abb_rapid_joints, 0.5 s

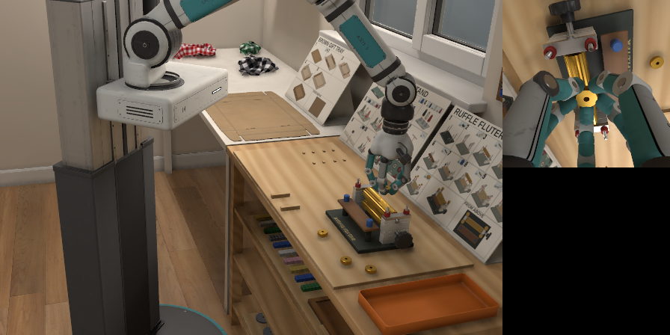R joints -13 49 89 1 42 -142, 634 137 154, -1 1 -100, -90 44 2, 20, tips 0 -17 146, 17 -6 146, 10 15 147, -11 15 146, -17 -6 146. Torso joints 767. Base. Camera 838 -1255 792, -35 85 -40, 92 39 3
MoveAbsJ [-13.0,49.4,89.0,1.2,42.1,-141.7], vmax, fine, tool0;
g_MoveTo 19.8;
Set_thumb [0.0,-17.2,146.5];
Set_index [16.9,-5.8,146.2];
Set_middle [10.5,14.9,146.8];
Set_ring [-10.5,15.0,146.5];
Set_little [-16.9,-5.7,145.7];
Set_torso [766.5];
Set_base [0.0,0.0,0.0];

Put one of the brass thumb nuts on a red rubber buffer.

MoveAbsJ [-8.9,51.6,86.6,0.4,42.4,-165.4], vmax, fine, tool0;
g_MoveTo 5.1;
Set_thumb [0.0,-6.1,140.5];
Set_index [2.9,1.2,137.2];
Set_middle [1.5,-0.1,136.8];
Set_ring [-1.6,1.0,137.5];
Set_little [-3.9,0.3,137.7];
Set_base [0.1,-0.1,0.0];
